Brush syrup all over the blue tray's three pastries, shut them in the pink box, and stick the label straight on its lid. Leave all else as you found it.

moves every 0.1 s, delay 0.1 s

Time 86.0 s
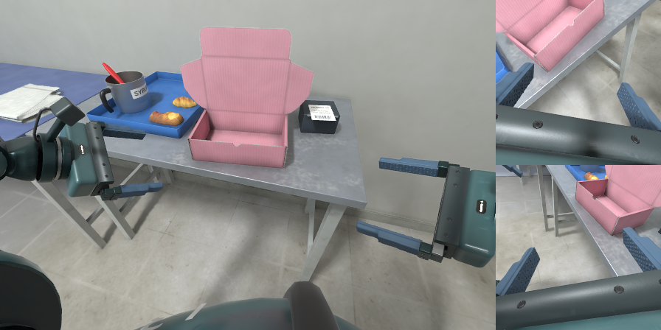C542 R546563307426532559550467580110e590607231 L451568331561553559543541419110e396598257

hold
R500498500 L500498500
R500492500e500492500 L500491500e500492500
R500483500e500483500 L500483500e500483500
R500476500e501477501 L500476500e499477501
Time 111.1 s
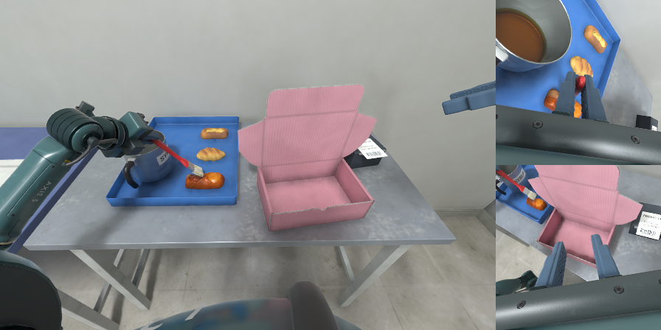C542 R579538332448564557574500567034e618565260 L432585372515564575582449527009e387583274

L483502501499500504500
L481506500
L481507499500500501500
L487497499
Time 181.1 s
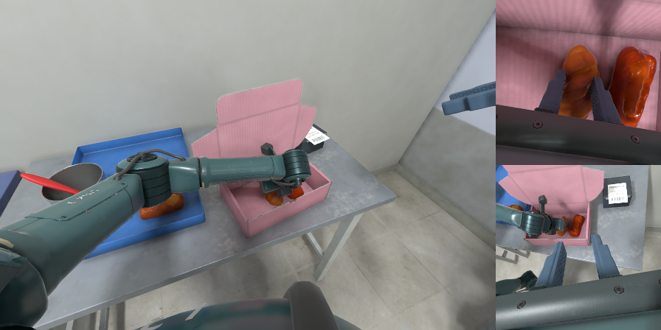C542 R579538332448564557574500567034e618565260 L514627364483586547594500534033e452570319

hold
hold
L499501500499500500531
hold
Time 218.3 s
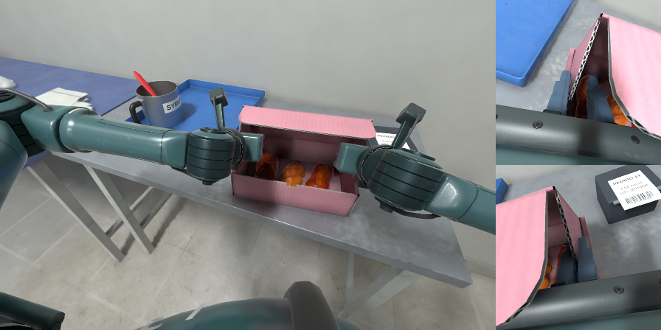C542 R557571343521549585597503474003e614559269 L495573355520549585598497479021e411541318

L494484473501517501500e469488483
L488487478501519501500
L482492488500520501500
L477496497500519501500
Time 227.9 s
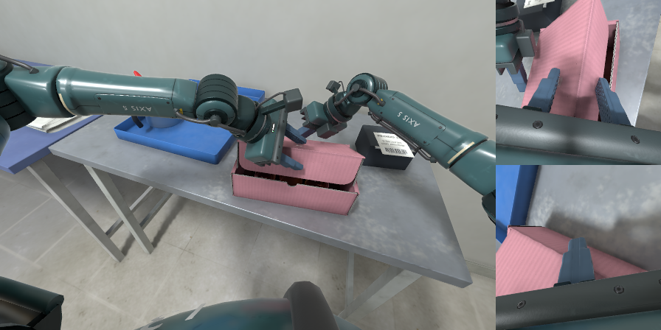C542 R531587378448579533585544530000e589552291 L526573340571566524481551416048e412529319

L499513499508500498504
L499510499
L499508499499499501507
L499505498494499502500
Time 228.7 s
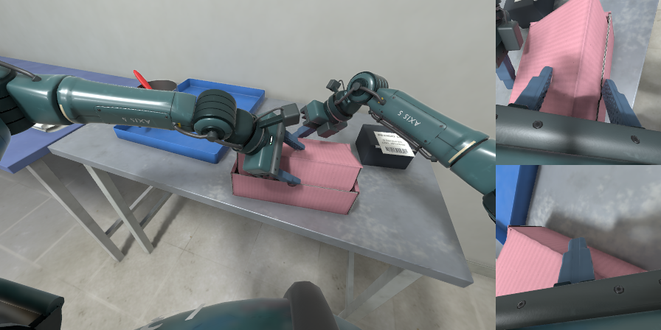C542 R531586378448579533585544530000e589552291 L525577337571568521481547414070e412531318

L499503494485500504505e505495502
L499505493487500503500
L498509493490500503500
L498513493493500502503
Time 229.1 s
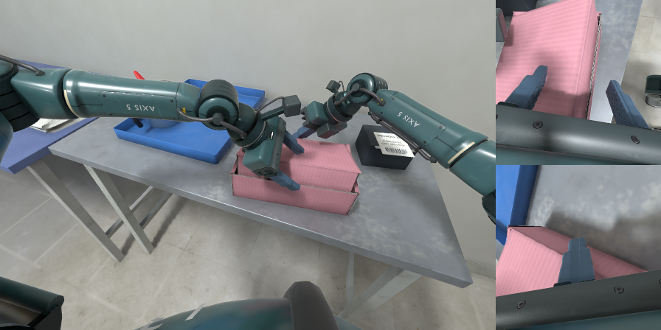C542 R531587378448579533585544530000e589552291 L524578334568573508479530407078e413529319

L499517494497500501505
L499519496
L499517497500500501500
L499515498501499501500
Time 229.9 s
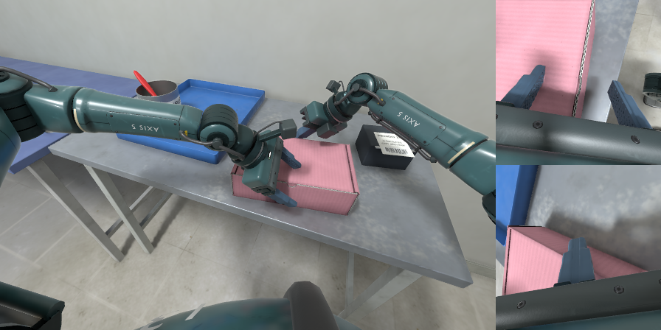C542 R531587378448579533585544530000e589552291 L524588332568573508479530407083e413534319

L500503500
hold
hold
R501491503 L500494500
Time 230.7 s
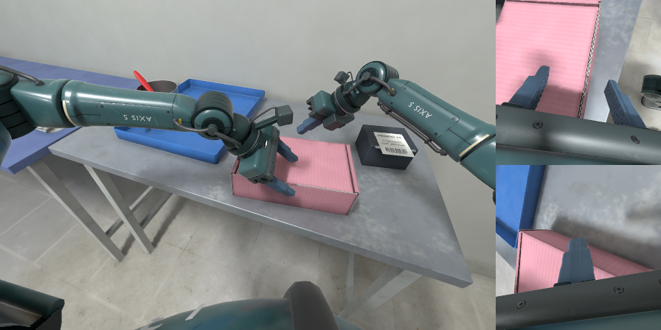C542 R535580379447577535585547524000e591550291 L520582335569572509484527405069e411532318

R538489491496515511540 L469483537490487493460e476503486
R536493488496515511540 L468486539490487493460e477505486
R535493488497515511540 L467487539490487494460e480507487
R533495487497515511538 L467487539490487494463e484508489
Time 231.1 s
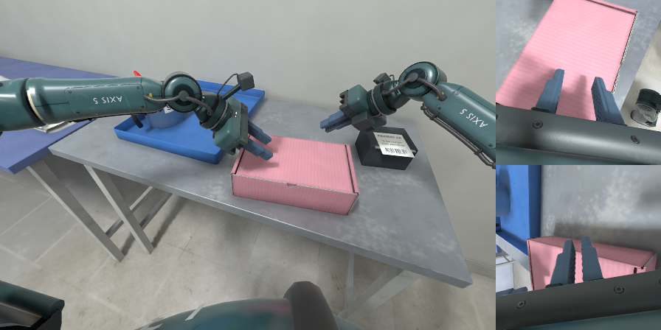C542 R550575375444571543579561504015e604551282 L508575350574567512503514401033e401533312

R531495486497514511500 L469488537491488494500e488505491
R528497484497514511500 L476490529493490495500
R527498483497515511500 L484493520495493496500
R526499482497515511500e522501467 L492496510
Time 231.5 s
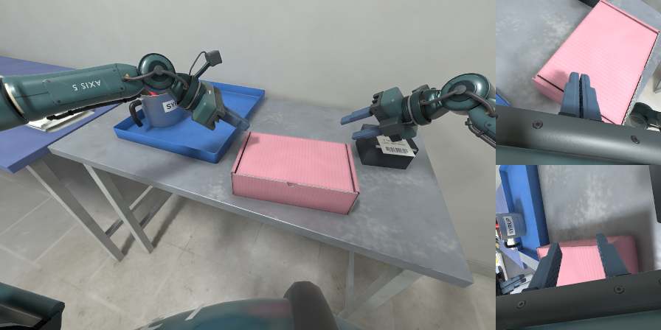C542 R563573369443563553567572485048e615554271 L496569363577562516520501402000e395535308

R525500482497514511500
R524501483497514512500
R524502485497514512500
R524503487497514511500 L500500500500499500500
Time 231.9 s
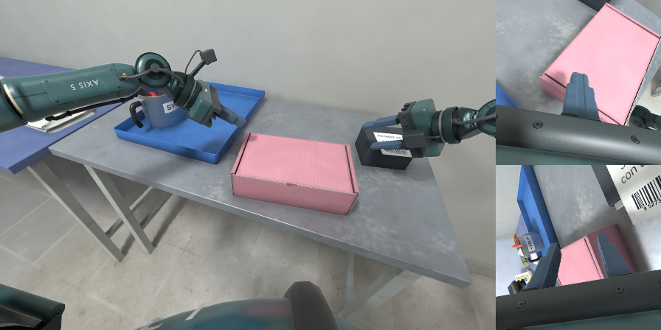C542 R574574361445557562549581469048e623555257 L495570365577562516521500402000e395535308

R524504488497514511500 L500500500
R525505489498515511500
R525505491498515511500
R525506492498515511500
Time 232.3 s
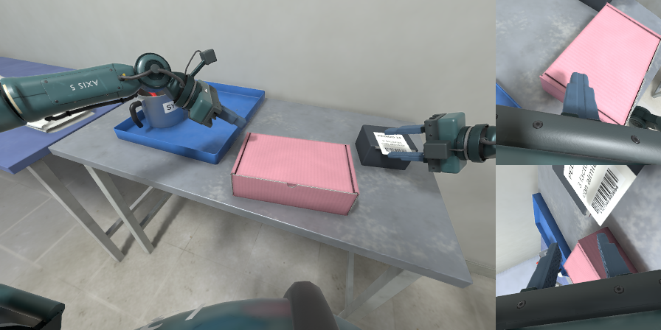C542 R584575357451550571528586458048e628555246 L495570365577562517522500402000e395535308

R525507493498515512500
R525507492498514511500
R524507493498514511500
R520506494498512509500
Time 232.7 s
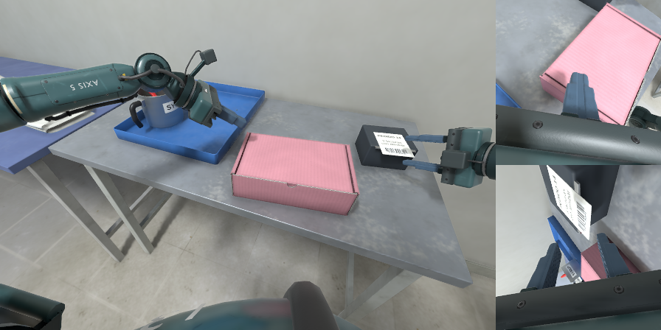C542 R595578353459545579504588452048e630554237 L495570365577562517522500402000e395535308

R514505496499508506500
R507502498500504503500
R503500499
hold
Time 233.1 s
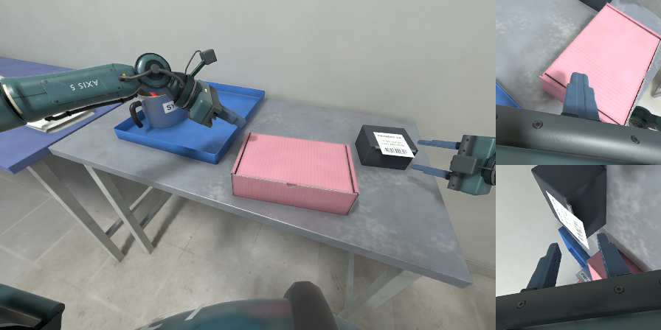C542 R600579352463543583491587451048e631553232 L495570365577562517522500402000e395535308

hold
R497502505
R494504510
R492505515
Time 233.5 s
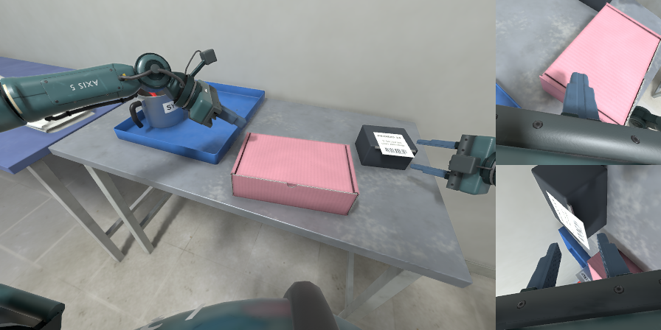C542 R599580353463543583491587451048e631554233 L495570365577562517522500402000e395535308

R491505517
R492505515
R493505512
hold
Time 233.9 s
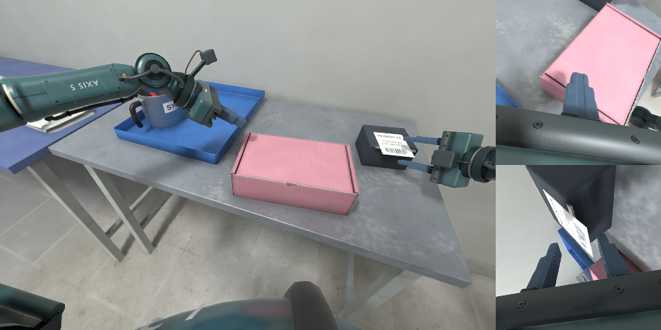C542 R596582360463543582491587451048e629557239 L495570365577562517522500402000e395535308

R499500502
hold
R500500500499500500460
R500500500499500500460
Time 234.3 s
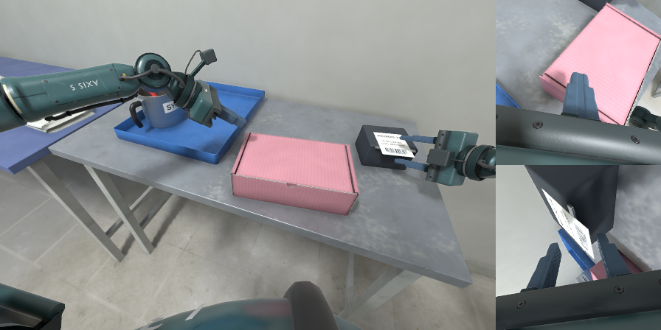C542 R595582361463543582492587451048e629557241 L495570365577562517522500402000e395535308

R500500500500500500460
R500500500500500500466
hold
hold
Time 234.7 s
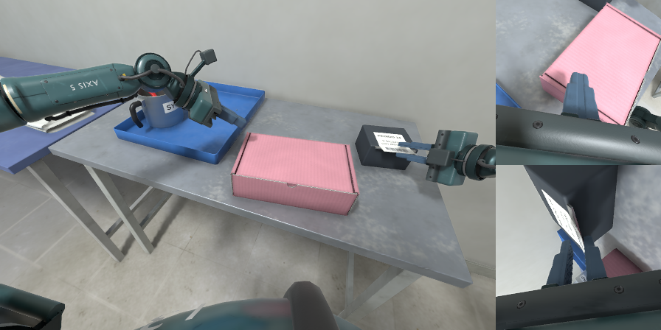C542 R595582361463544582492586450012e629557241 L495570365577562517522500402000e395535308

hold
R499502500500500500500
hold
hold
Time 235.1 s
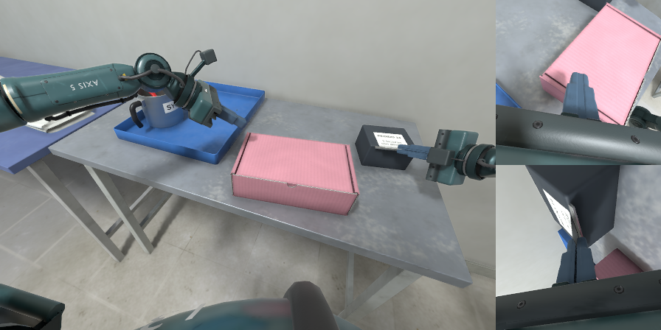C542 R595582361463543583492587451000e629557241 L495570365577562517522500402000e395535308

R500492500
R500482501
R500471502
R499469502
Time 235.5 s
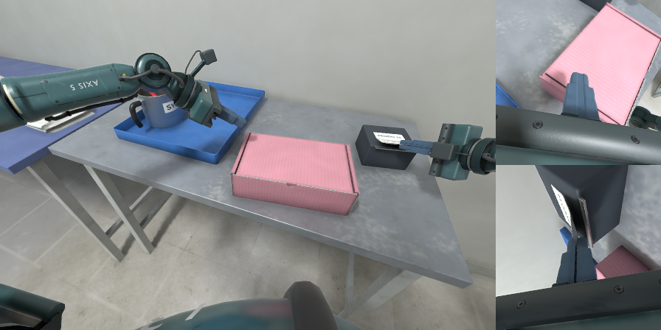C542 R595576361463543582491587451000e629555242 L495570365577562517522500402000e395535308

R492469501
R481473500499500500500
R464482497498501501500
R451491494497501501500
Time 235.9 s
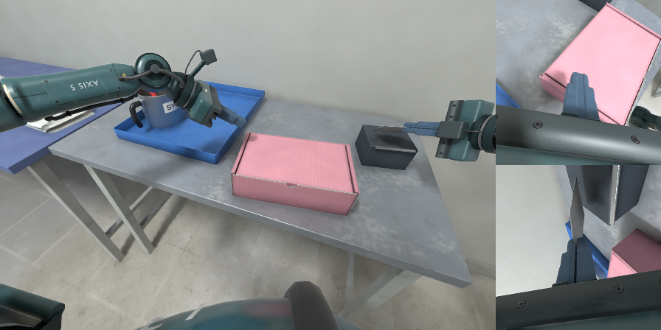C542 R587565361464544582491586449000e629552245 L495570365577562517522500402000e395535308

R444497492497501501500e495498516
R443498492497501501500e493500520
R443498492497501501500
R444498492496501501500
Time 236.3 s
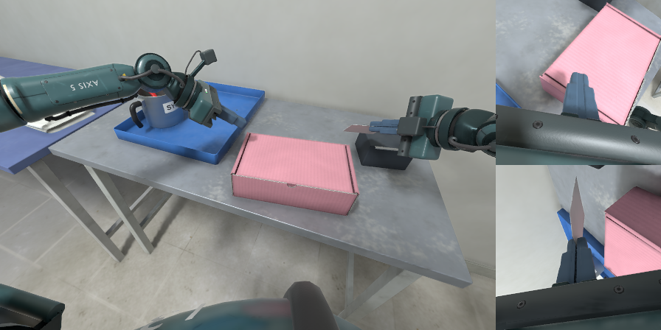C542 R567564358464547580490584446000e627551250 L495570365577562517522500402000e395535308

R444497492497501501500
R443498492497501501500e480505534
R443499492497501501500
R445498492497501501500
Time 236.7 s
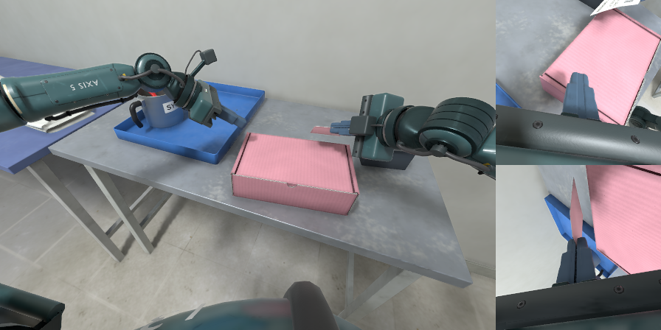C542 R543563354465551579488581443000e620554263 L495570365577562517522500402000e395535308

R456498494497500500500
R469499496498500500500
R485500498e491498510
hold
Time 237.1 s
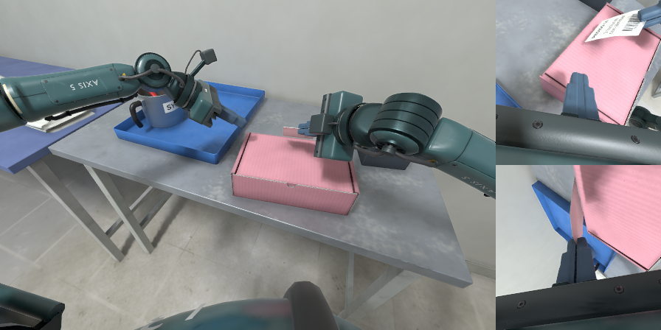C542 R526563352465553577487579440000e610556275 L495570365577562517522500402000e395535308

R500500500
hold
R500500500
hold
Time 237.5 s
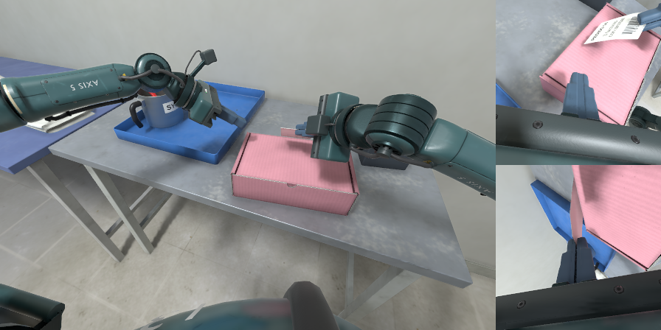C542 R526563352465553577487579440000e609556276 L495570365577562517522500402000e395535308

R500503498
R500509496500501500500
R500515493 L504501499
R500518490500501500500 L511503499
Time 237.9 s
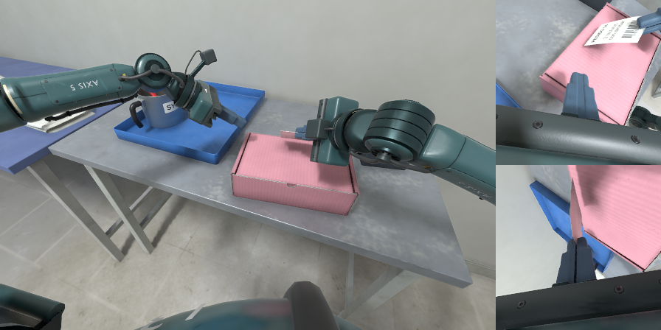C542 R526565350466553578487579440000e610557276 L495570365577562517522500402000e395535308

R499519488500501500500e498519493 L522507498
R498519488e496526492 L534512497
R497519489e494528491 L542515496
R498517492e495523491 L544515496
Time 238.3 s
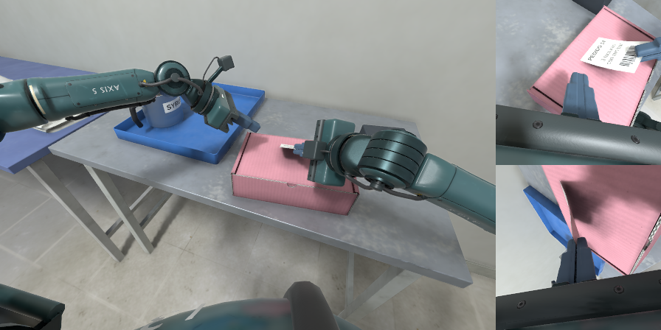C542 R526573346467553578486579440000e609564272 L505573364577562517522500402000e400535312

R499513495 L542515496
L538515496
R500502500 L530514497
L521513498
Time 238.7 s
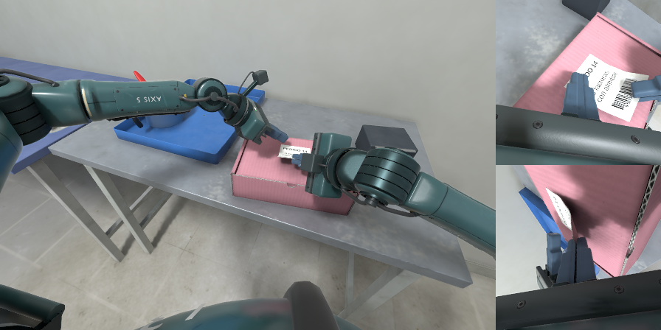C542 R525577344467553578486579440000e608571270 L524580363577562517522500402000e415536320

L514512498
L510511498
L506508498
hold
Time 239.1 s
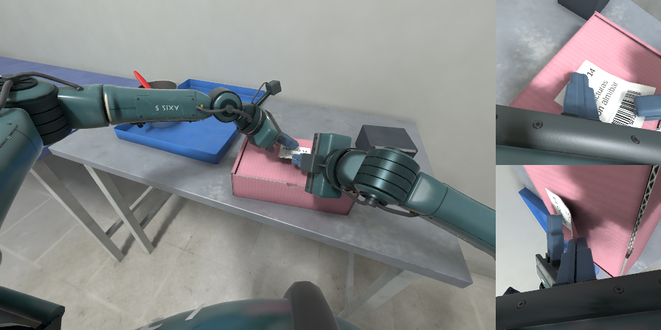C542 R525577344467553578486579440000e608571270 L528584362577561518522500402000e418537321

L500503499
hold
hold
R500500500500500500515 L499503500
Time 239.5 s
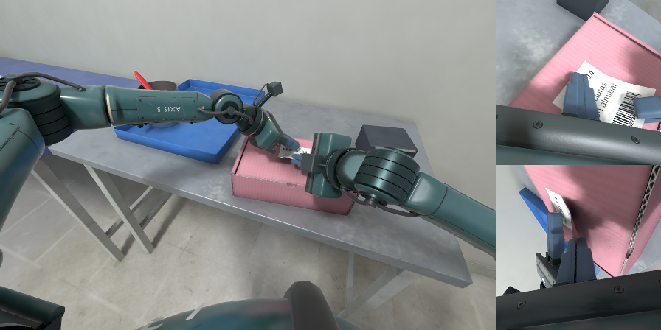C542 R525577344467553578486579440000e608571270 L529584362577561518522501402000e419537322

hold
hold
hold
hold
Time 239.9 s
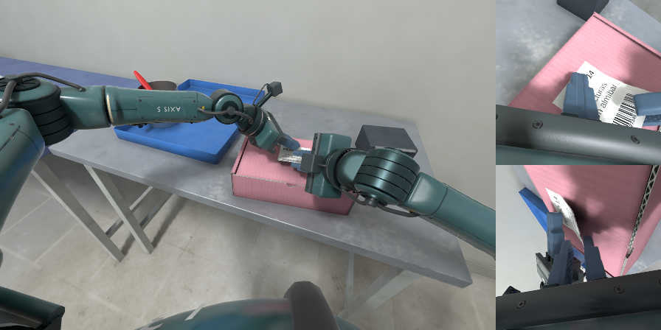C542 R525577344467553578486579440016e608571270 L529584362577561518522501402000e419537322

hold
hold
hold
R502497497
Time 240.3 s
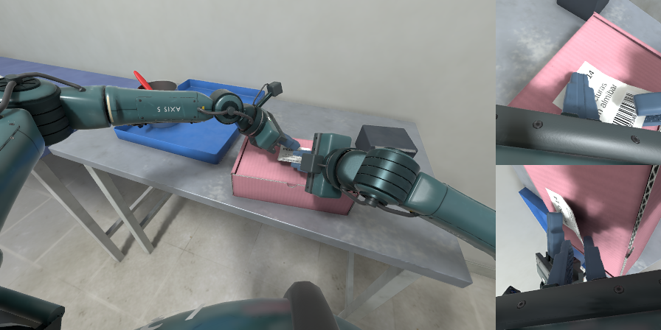C542 R525577344467553578486579440016e608571270 L529584362577561518522501402000e419537322

R504493492
R508488486500500500535 L499504497
R513484482 L498505491499500501500
R522482479 L497505485
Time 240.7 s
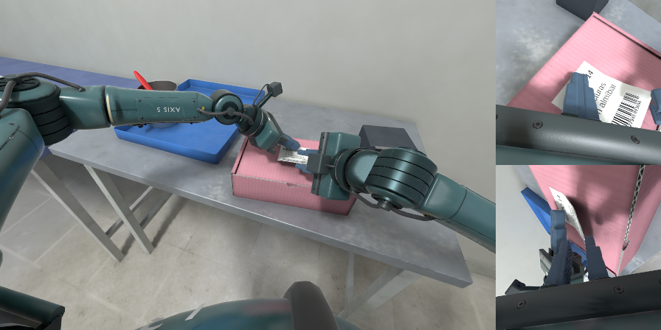C542 R528574340467553578486579440023e610570268 L529584361577561518522501402000e419537322

R531481480e527481473 L496505481
R539481482e531477464 L496506480
R542481483e530476458 L495506479
R543482484e527474454 L495506479
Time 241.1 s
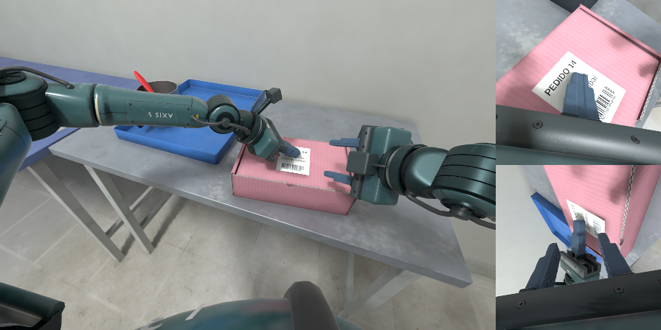C542 R543565331467553578486579440051e624560253 L527584353578561518522501403000e415533320

R543482484 L495506479
R538484486 L495505479
R527489490 L495504480
R516494495 L490496484499500501540
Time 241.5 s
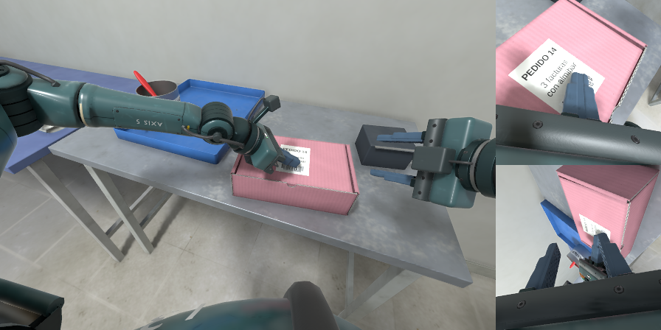C542 R559558325467553578486579440051e632550235 L526585345577561518522501403000e413531319

L483482490499500501540
L472472497500500500540
R500500500 L460474499500500501537
L451480500e456497470
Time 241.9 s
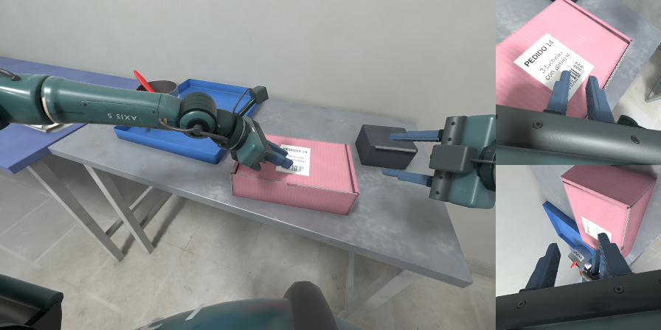C542 R560558324467553578486579440051e632549233 L517577342577561518523500403026e406529315

L449482500
L450483500
L450483500
L456486501501500500500
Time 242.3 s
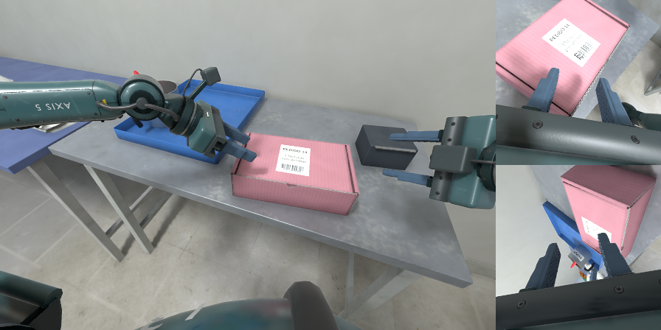C542 R560558324467553578486579440051e632549232 L496569342577562517523500403050e388530301

L468489500
L481494500
L492497500
hold
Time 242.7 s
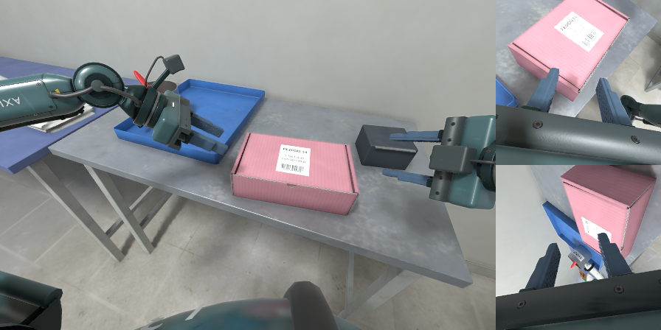C542 R560558324467553578486579440051e632549232 L484565341577561518522500403050e380532291

hold
hold
hold
hold
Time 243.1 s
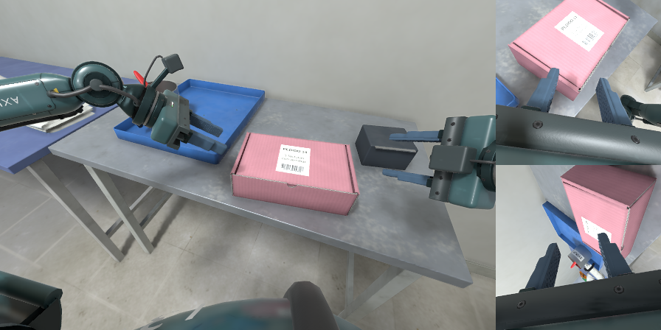C542 R560558324467553578486579440051e632549232 L484565341577562518522500403050e379532290

hold
hold
hold
hold
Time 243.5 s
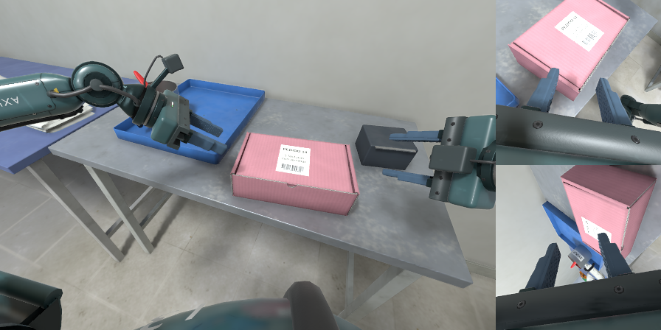C542 R560558324467553578486579440051e632549232 L484565341577562518522500403050e379532290

hold
hold
hold
hold
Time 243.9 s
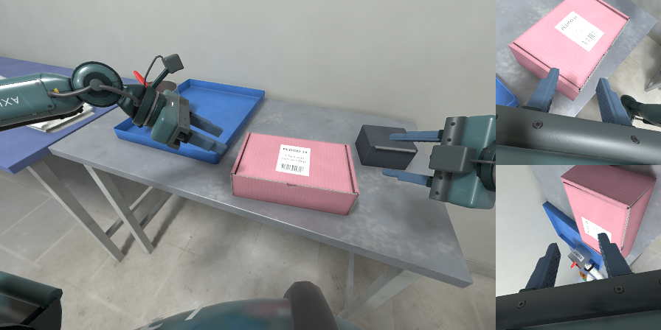C542 R560558324467553578486579440051e632549232 L484565341577562518522500403050e379532290

hold
hold
hold
hold
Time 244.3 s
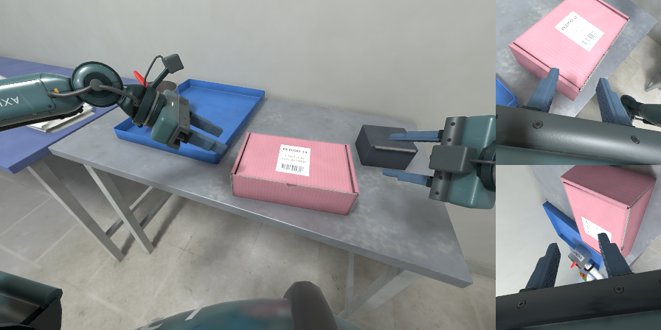C542 R560558324467553578486579440051e632549232 L484565341577562518522500403050e379532290

done
